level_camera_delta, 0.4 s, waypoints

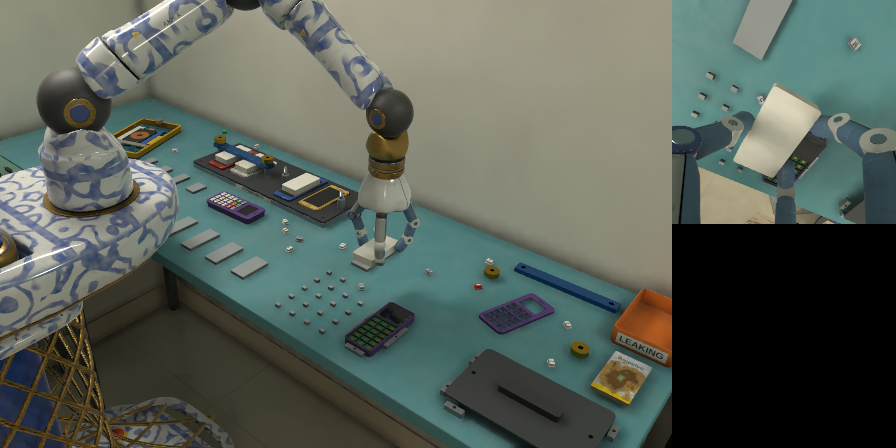R 94 616 957, 1 100 0, 77 0 -64, 53, tips 0 -38 147, 28 18 146, -27 18 146. Base. Camera 1516, 1 51 86, 100 -2 0

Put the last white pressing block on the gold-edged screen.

R454499652500501501485t500507499i497496499m503496499 B500500500
